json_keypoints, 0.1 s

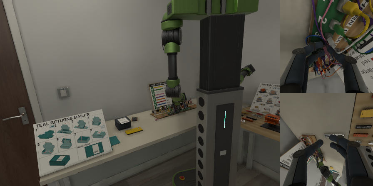R 362 -516 237, 24 32 -92, -94 -17 -31, 16, tips 0 -17 145, 12 16 147, -12 16 147. L 483 31 44, 48 -17 -86, 80 50 34, 6, tips 0 10 146, 12 -17 147, -12 -9 144. Base. Camera -911 641 604, 96 -16 -23, -18 -98 -9
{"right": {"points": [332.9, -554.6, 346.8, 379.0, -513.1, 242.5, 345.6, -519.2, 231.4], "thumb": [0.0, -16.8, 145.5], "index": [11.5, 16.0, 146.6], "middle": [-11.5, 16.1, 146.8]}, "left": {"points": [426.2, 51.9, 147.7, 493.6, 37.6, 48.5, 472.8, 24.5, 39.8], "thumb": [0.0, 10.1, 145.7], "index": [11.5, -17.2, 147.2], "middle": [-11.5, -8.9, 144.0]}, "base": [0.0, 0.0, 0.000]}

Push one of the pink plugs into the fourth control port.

{"right": {"points": [333.8, -554.3, 346.7, 379.7, -513.0, 242.3, 346.4, -519.0, 231.4], "thumb": [0.0, -16.7, 145.5], "index": [11.5, 15.9, 146.6], "middle": [-11.5, 16.6, 147.0]}, "left": {"points": [427.2, 53.0, 142.0, 491.6, 37.9, 41.4, 475.7, 27.8, 34.6], "thumb": [0.0, -0.2, 141.9], "middle": [-11.5, 7.1, 136.6]}, "base": [0.1, -0.1, 0.000]}
